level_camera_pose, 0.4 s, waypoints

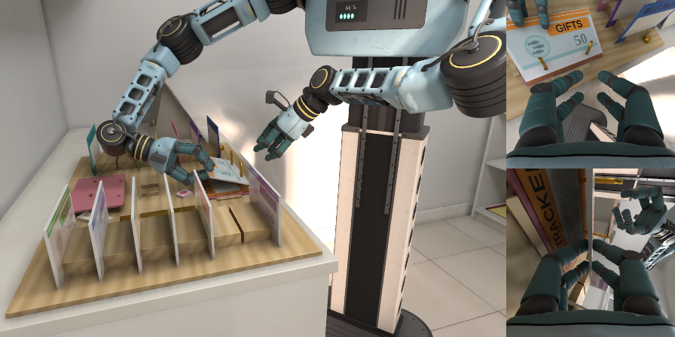R -110 282 769, 94 34 -2, 34 -93 12, 0, tips 19 -7 130, 19 8 130, -19 7 130, -19 -8 130. L 26 254 839, -62 71 32, 20 -25 95, 19, tips 19 18 131, 19 -18 131, -19 -18 131, -19 18 131. Base. Camera 1140, -1 34 94, 100 2 0
R472570442594534498534407512000t500500500i500500500m500500500r500500500 L506564460438571532520475595019t500500500i500500500m500500500r500500500 B500500500

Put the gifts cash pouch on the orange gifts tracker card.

R469572441579561494561423519015t500492500i500508500m500508500r500492500 L506564460438571532520475595020r500500499
